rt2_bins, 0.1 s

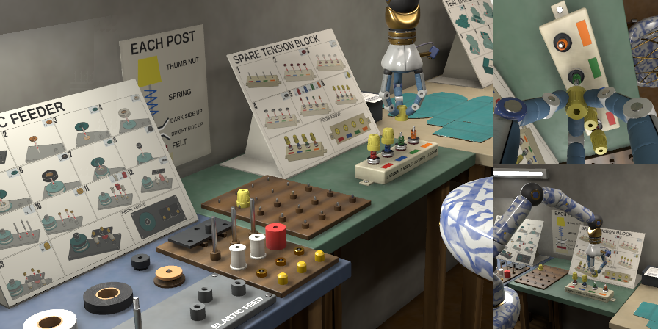R 422 -373 128, -1 0 -100, -43 90 0, 18, tips 0 -17 146, 16 9 146, -14 9 146. Base. Camera -34 1266 582, 44 -84 -32, -89 -45 -4

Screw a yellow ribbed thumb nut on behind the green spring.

0 128 128 124 128 128 128 249 128 128 128 128 128 128 128 128 128 128 128 128
